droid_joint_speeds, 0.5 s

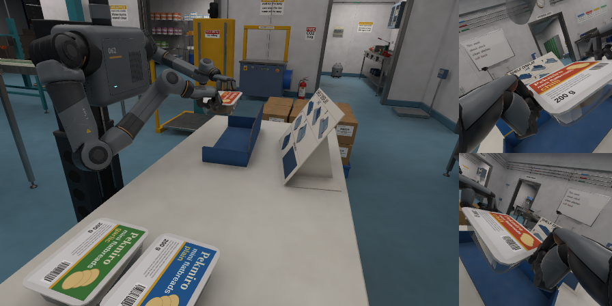R joints 15 13 -63 129 -13 -67 49, 398 155 196, 24 43 -87, 79 44 43, 0, tips 24 44 81, 24 47 124, 6 44 75, -13 41 67. L joints -65 65 33 123 -37 24 115, 387 374 193, 34 -35 -87, -89 17 -41, 0, tips 24 -43 81, 24 -49 124, 6 -44 75, -13 -40 67. Torso joints 715. Base. Camera 755 -820 476, -26 87 -42, 96 30 3

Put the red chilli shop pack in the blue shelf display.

[0.34, -0.26, -0.42, -0.37, -0.20, -0.07, 0.45, 1.00, 0.000, 0.000, 0.000, 0.000, 0.003, 0.000, 0.000, 0.000, 0.000, 0.000, 0.000, 0.000, 0.30, -0.66, 0.23, -0.41, -0.50, 0.87, 0.12, 1.00, 0.000, 0.000, 0.000, 0.000, -0.002, 0.000, 0.000, 0.000, 0.000, 0.000, 0.000, 0.000, 0.001, 0.000, 0.000, 0.000]
